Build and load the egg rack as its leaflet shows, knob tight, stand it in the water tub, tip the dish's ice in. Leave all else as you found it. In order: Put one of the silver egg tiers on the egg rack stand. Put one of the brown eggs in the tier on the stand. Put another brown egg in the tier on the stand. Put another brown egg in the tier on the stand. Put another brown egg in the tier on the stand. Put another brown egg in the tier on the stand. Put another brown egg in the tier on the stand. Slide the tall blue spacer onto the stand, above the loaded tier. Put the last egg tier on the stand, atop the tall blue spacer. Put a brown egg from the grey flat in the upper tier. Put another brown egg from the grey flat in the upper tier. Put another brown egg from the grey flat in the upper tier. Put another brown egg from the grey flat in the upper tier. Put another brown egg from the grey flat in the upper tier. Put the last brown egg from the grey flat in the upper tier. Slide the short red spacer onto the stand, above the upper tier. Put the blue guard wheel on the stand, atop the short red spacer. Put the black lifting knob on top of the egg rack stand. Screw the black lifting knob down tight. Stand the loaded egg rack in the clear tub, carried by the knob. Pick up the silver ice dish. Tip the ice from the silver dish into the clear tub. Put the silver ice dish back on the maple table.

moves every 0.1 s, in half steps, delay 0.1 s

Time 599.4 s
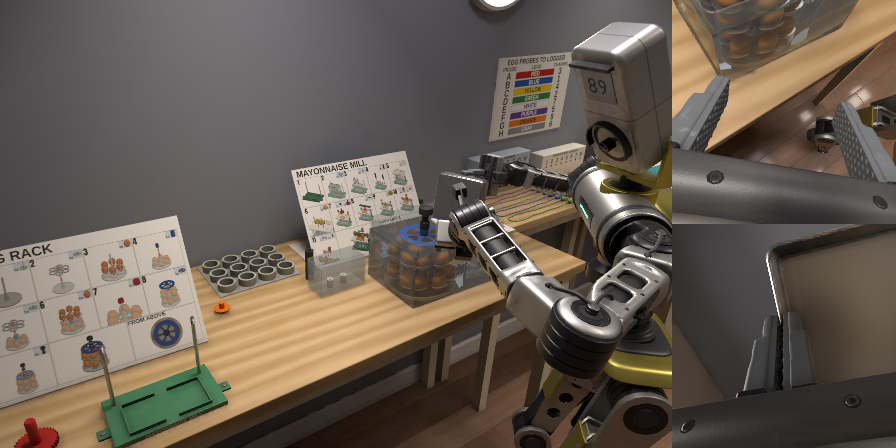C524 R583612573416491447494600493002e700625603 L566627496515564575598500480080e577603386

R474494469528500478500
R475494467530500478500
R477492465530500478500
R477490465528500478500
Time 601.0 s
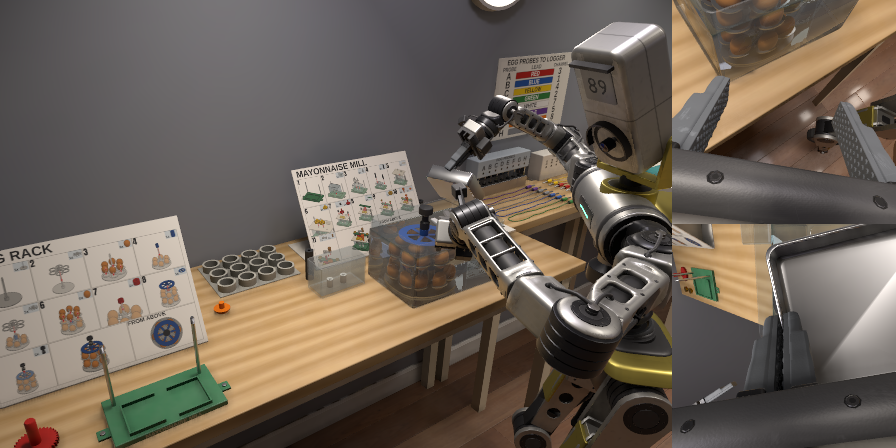C524 R576610582435572476551565556002e674602618 L566627496515564575598500480080e577603386

R527516612513508485500
R525522611516508484500e511504499
R520530609516508484500
R513542605516510484500
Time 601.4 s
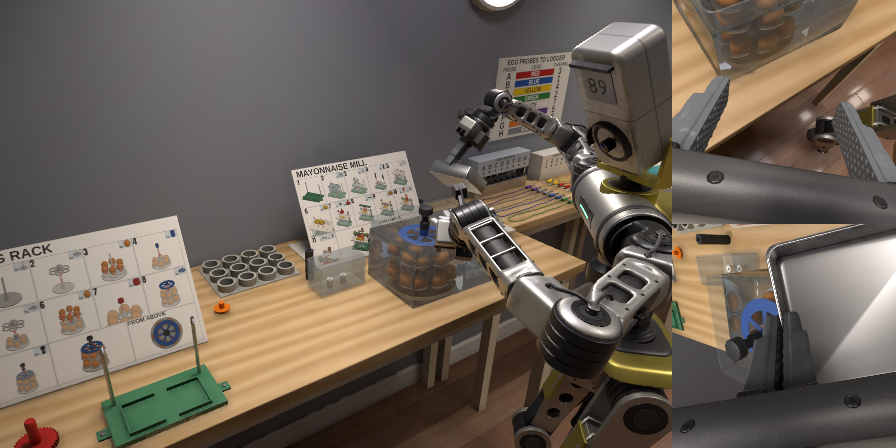C524 R582614607443581487561552559002e677602617 L566627496515564575598500480080e577604386

R507554603516510484500
R500564597516508484500
R493570592516508484500
R490572589513510485500
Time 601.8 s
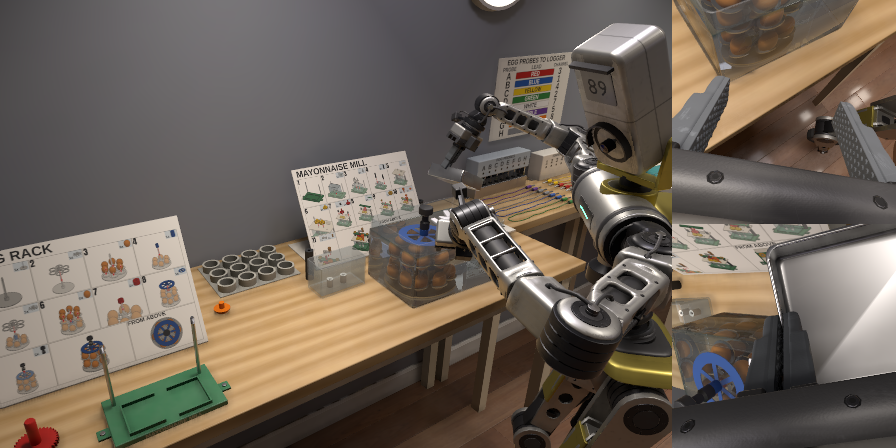C524 R583627629453588499571538560002e675602618 L566627496515564575598500480080e577604386

R491572587513510485500
R491574587516508484500
R490574589516508484500
R491574587515508486500e453508508
